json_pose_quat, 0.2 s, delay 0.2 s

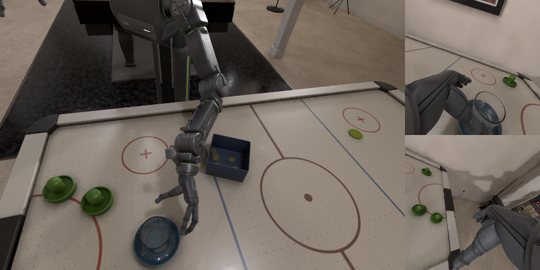R 516 34 476, 0 0 -100, 100 0 0, 81, tips 13 -10 103, 18 89 104, 3 90 105, -11 90 102, -24 88 86. L 638 538 123, 81 -22 -54, -25 -97 2, 81, tips 13 16 100, 17 -93 103, 3 -95 102, -11 -96 99, -23 -93 82. Camera 776 662 666, -60 -27 -75, -50 86 9
{"right": {"position": [0.516, 0.034, 0.476], "rotation": [0.000, -0.707, -0.707, 0.002], "gripper": 0.081, "thumb": [0.013, -0.010, 0.103], "index": [0.018, 0.089, 0.104], "middle": [0.003, 0.090, 0.105], "ring": [-0.011, 0.090, 0.102], "little": [-0.024, 0.088, 0.086]}, "left": {"position": [0.638, 0.538, 0.123], "rotation": [0.068, 0.872, -0.108, 0.474], "gripper": 0.081, "thumb": [0.013, 0.016, 0.100], "index": [0.017, -0.093, 0.103], "middle": [0.003, -0.095, 0.102], "ring": [-0.011, -0.096, 0.099], "little": [-0.023, -0.093, 0.082]}}

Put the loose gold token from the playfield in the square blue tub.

{"right": {"rotation": [0.000, -0.707, -0.707, 0.001]}, "left": {"position": [0.619, 0.542, 0.171], "rotation": [0.069, 0.871, -0.110, 0.474], "thumb": [0.013, 0.017, 0.100], "index": [0.018, -0.096, 0.101], "little": [-0.023, -0.092, 0.083]}}
